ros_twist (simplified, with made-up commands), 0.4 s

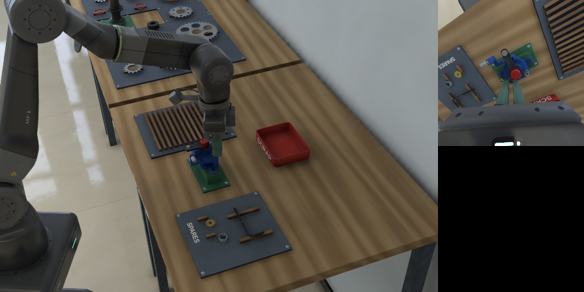R 532 178 82, 1 0 -100, -4 100 0, 8. Base. Camera 662 -853 941, -9 77 -63, 100 8 -5

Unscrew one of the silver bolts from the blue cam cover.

twist: {linear: {x: 0.000, y: 0.003, z: 0.001}, angular: {x: 0.00, y: 0.00, z: 0.49}}
gripper: {position: 0.023}
cmd_vel: {linear: {x: 0.000, y: 0.000}, angular: {z: 0.000}}
